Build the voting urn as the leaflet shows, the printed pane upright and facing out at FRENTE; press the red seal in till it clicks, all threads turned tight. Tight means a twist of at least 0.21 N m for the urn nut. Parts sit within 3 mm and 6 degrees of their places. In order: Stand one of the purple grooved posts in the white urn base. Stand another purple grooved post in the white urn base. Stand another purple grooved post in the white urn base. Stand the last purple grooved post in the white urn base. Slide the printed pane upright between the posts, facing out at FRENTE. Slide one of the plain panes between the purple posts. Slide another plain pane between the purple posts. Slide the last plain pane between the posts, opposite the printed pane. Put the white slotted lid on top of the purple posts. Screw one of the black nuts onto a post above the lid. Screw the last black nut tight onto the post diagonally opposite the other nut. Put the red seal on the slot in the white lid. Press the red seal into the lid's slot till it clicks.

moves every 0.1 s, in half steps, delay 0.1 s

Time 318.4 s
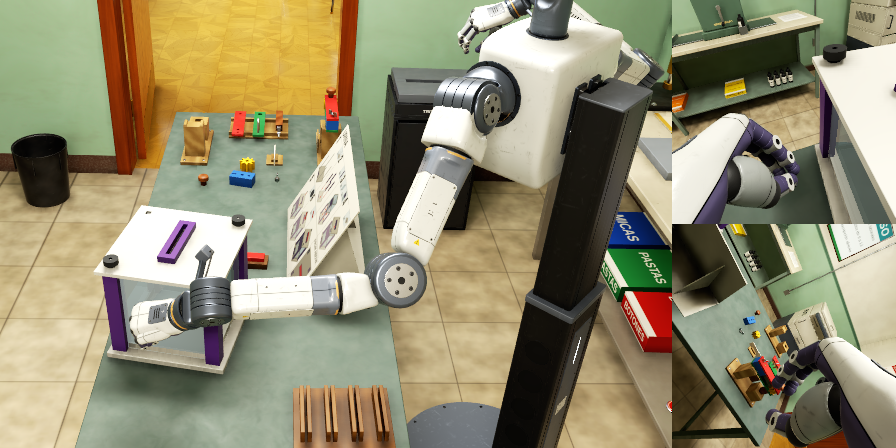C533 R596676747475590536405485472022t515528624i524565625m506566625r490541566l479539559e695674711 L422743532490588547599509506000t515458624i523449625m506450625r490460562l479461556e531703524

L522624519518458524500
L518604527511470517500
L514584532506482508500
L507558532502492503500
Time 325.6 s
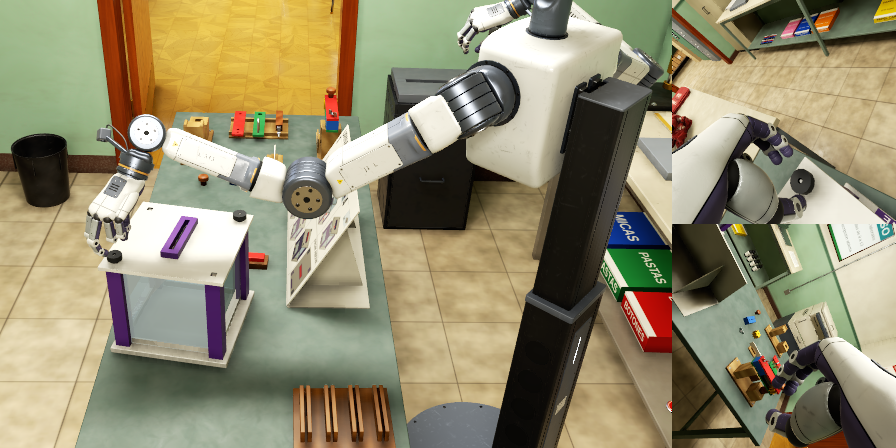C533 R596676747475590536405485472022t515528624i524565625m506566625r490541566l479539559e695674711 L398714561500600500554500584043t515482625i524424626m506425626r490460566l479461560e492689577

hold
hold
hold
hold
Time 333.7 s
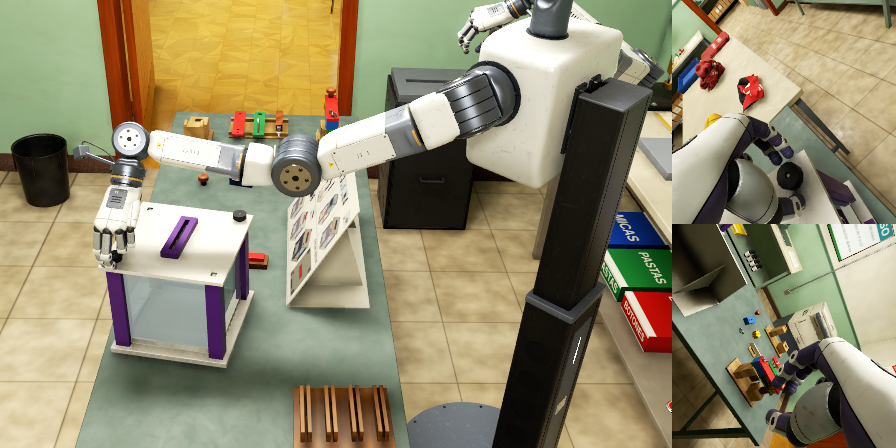C533 R596676747475590536405485472022t515528624i524565625m506566625r490541566l479539559e695674711 L398721561500600500517500598039t515480624i524426625m506426625r490460566l479461560e486679581

Lt500494500i500505500m501506500
Lt500490500m501510500
Lt500496500i500505500m500505500
Lt500496500i500505500m500505500
Lt501494499m500503499
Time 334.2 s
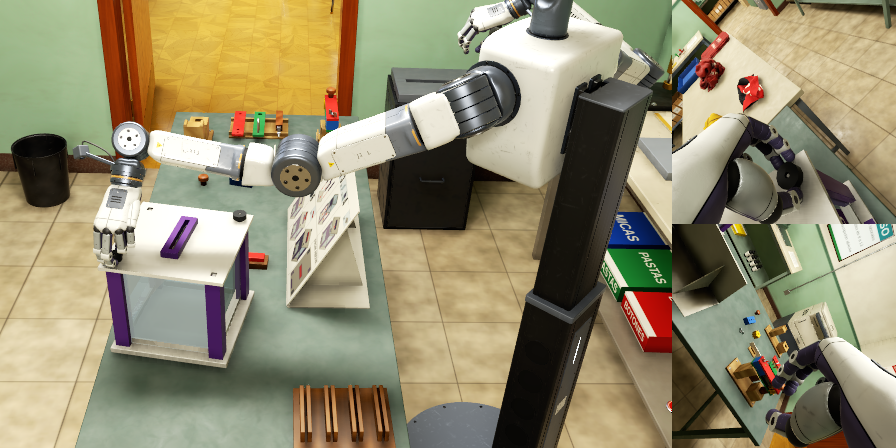C533 R596676747475590536405485472022t515528624i524565625m506566625r490541566l479539559e695674711 L398721561500600500518500598027t515474624i524432625m506433625r490460566l479461560e486679581

Lt502475492i498511496m499512495r500500498l500500498
Lt504462483i497518493m499518491r500500497l501500497
Lt504466485i498516494m499516493
L500498500t504468486i498517495r500500497l501499497
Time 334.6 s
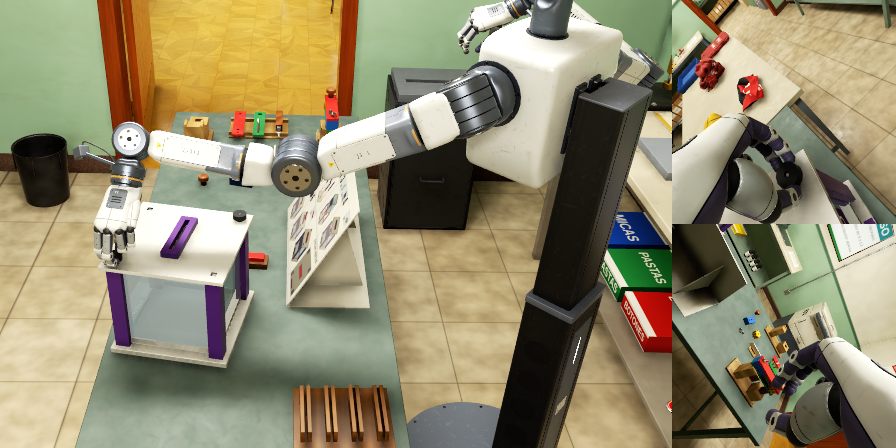C533 R596676747475590536405485472022t515528624i524565625m506566625r490541566l479539559e695674711 L398721561500600500518500598020t515470624i523435625m506436624r490460564l479461558e486679581

Lt505466485i498518494m499517493r500500497
Lt504469487i497516495m500515494l500500498
Lt503474490i498513496m500513495r500500497l500500498
L499500498500502500500t502479493i498510497m501510497l500500498
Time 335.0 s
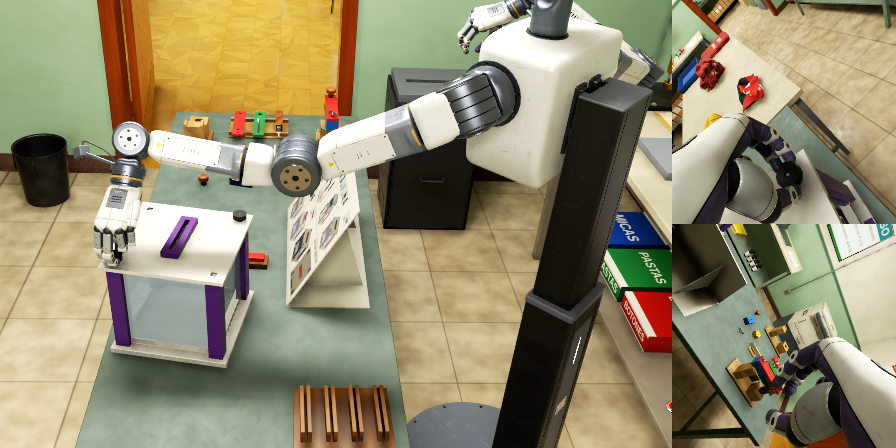C533 R596676747475590536405485472022t515528624i524565625m506566625r490541566l479539559e695674711 L398721561500600500518500598020t515470624i523434625m506436625r490460561l479460555e486679582

L499500498500516500500t502484495i499508498m500507497r500499497l500499498
L499500498500536500500t501487496i499506498m500506498l500499498
L498502501500562500500t501489497i500505499m500505498r500499498l500499498
L498502501500582500500t501490498r500499498
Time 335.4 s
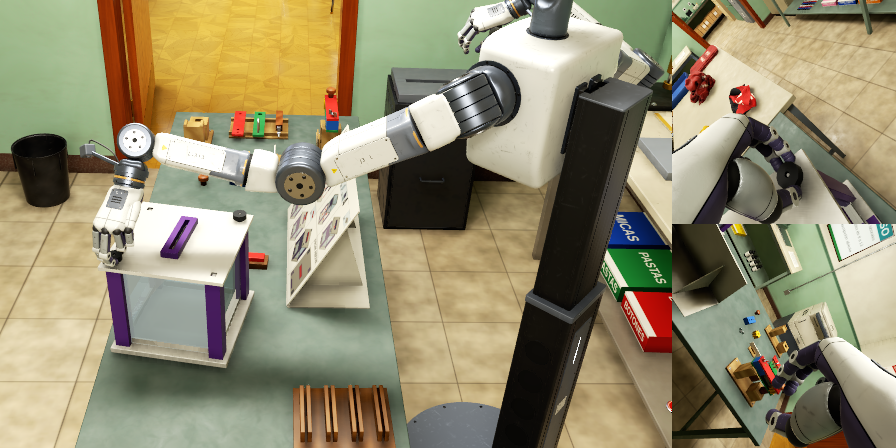C533 R596676747475590535405485472022t515528624i524565625m506566625r490541566l479539559e695674711 L398721561500600500532500595021t515471624i523434625m506436625r490459558l478459552e488683580

L500502500501598502500t501486496i499507498m500506498l500499499
L500502500503606501500t502482495i499509498m500508497r499499499
L498502501500608500500r499498499
L498502501500610500500t502481494i499510497m500509497
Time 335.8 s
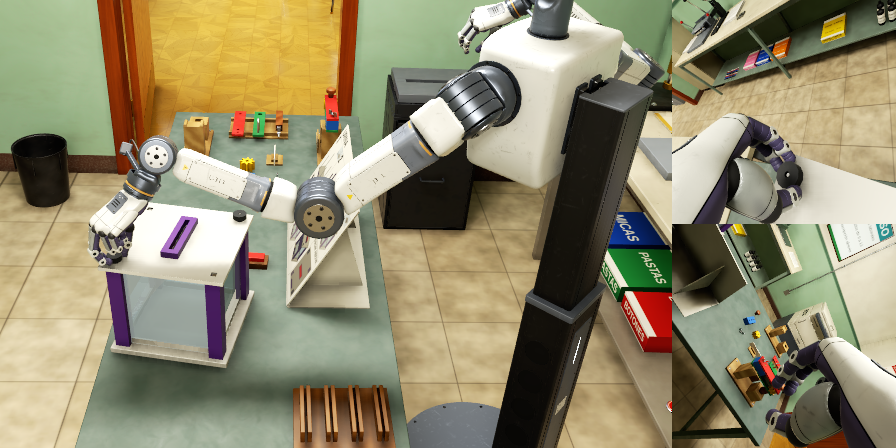C533 R596676747475590536405485472022t515528624i524565625m506566625r490541566l479539559e695674711 L398721561500600500583500556021t515471624i524434625m506436625r490458556l478458551e497696572

L498502501500612500500r500499500
L498500501503612501500t501482494
L499500503503610501500t501483495i498508498m500508497
L501500502503608501500
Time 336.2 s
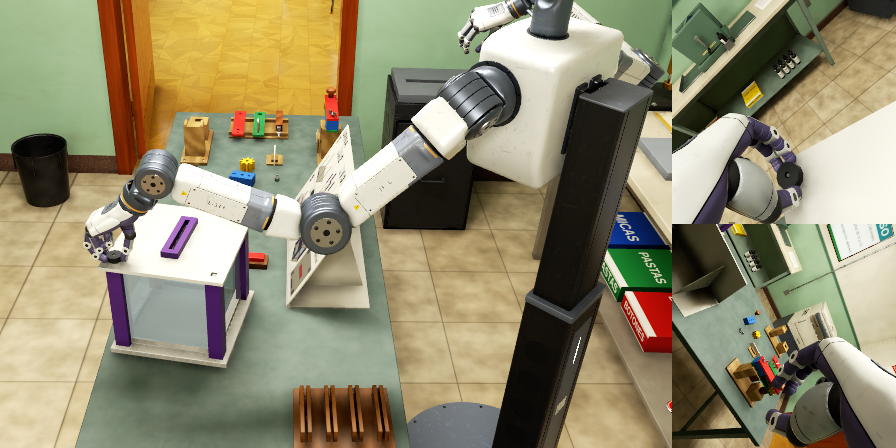C533 R596676747475590536405485472022t515528624i524565625m506566625r490541566l479539559e695674711 L398721561500600499600500495021t515472624i524435625m506436625r490457556l478458551e500697559

L501500502501604502500
L499500503501594502500
L501500502503576501500
L501498502502554499500
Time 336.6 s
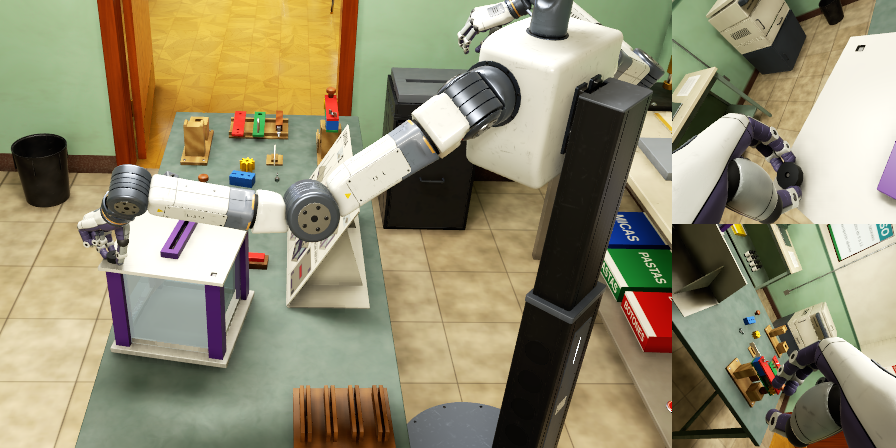C533 R596676747475590536405485472022t515528624i524565625m506566625r490541566l479539559e695674711 L398721561500600500570500428021t515472624i523435625m506436625r490457556l478458551e493686552

L501500502500528500500t502484496m500507498
hold
Li499507498
L501500502500500500500t501485496m500506498
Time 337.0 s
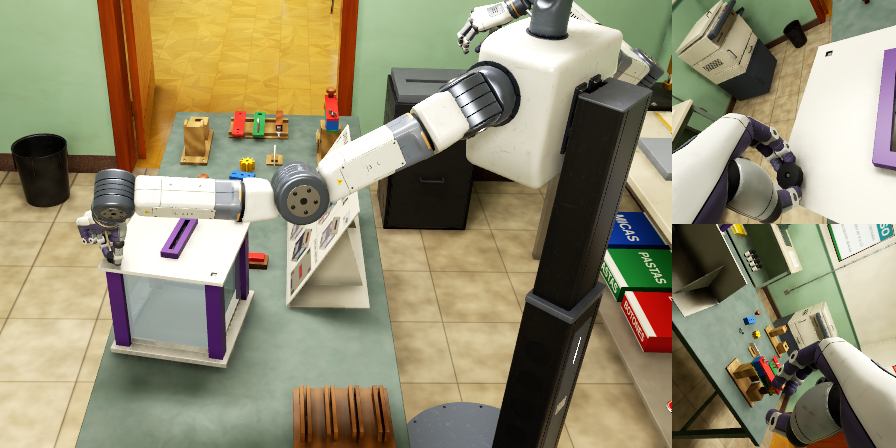C533 R596676747475590536405485472022t515528624i524565625m506566625r490541566l479539559e695674711 L398721561500600500556500417021t515472624i523435625m506436625r490457556l478458551e488677552

Lt501487497i500506499
Lt501493498i500503499m500503499
Lt500499500i499500500m500501500
Lt500502500i499498500m500498500
Lt500504500i500496500m500496500
Lt501508500i500491500m500490500r500501502l500501501
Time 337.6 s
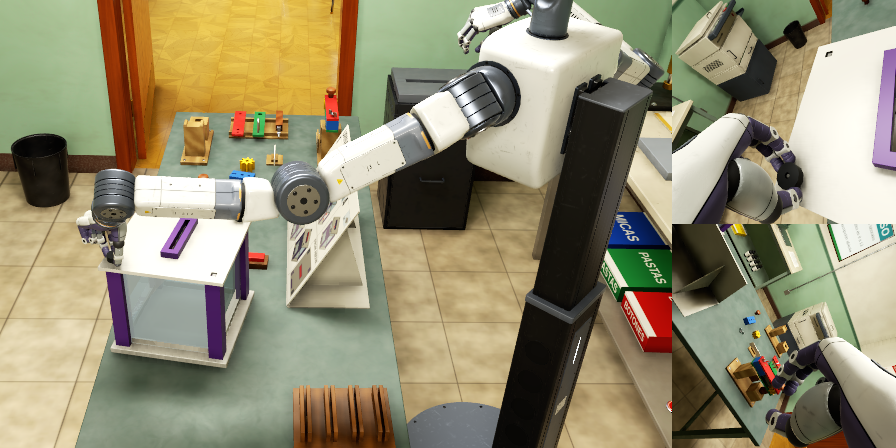C533 R596676747475590536405485472022t515528624i524565625m506566625r490541566l479539559e695674711 L398721561500600500556500417024t514474625i523434625m506435626r490457556l478458551e488677552

Lt501508500i500494500m500490500r500500504l501502505
Lt501504500i500496500m500494500r500501505l500501503
Lr500503505l501502506
Lt500499500m500501500r500503504
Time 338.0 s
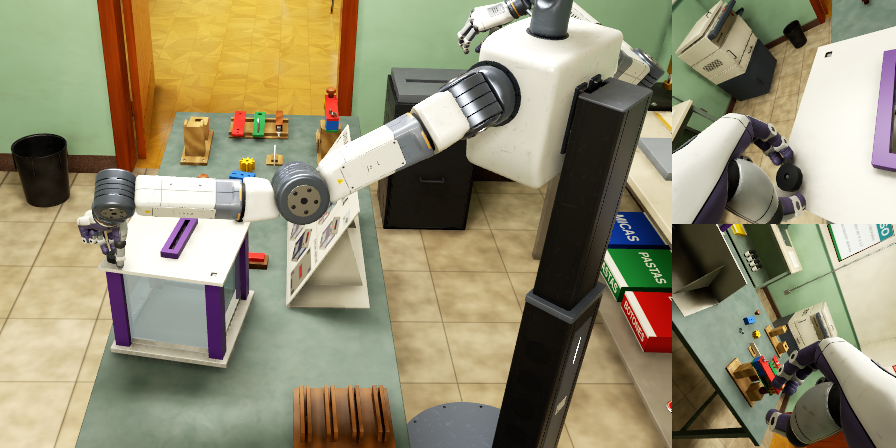C533 R596676747475590536405485472022t515528624i524565625m506566625r490541566l479539559e695674711 L398721561500600500556500417040t515481625i523427625m506425625r490457560l478460554e488677552

Lr500501504
L500500500500492500500r500500502l500500502
L500500500500476500500r500500502
L500500500500452500500r500500502
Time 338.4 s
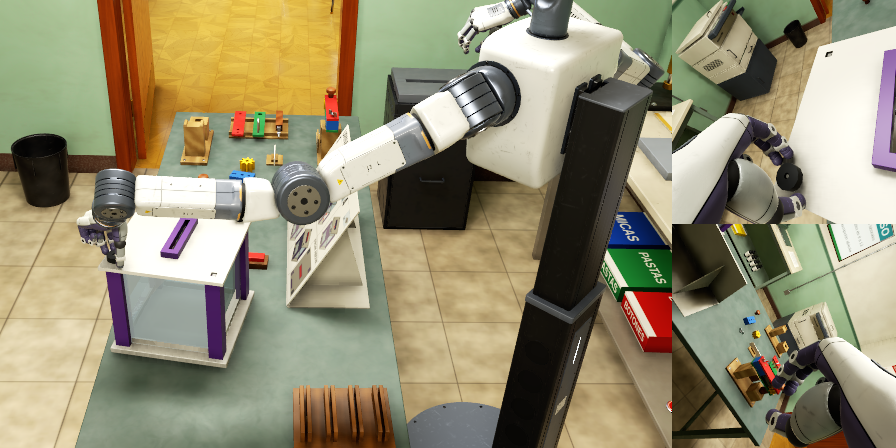C533 R596676747475590536405485472022t515528624i524565625m506566625r490541566l479539559e695674711 L398721561500600500557500418039t515480625i523426625m506426625r490460564l479461558e488677552

L500500500500428500500
L500500500500408500500e548578511
L501500502500398500500
L501500502500392500500
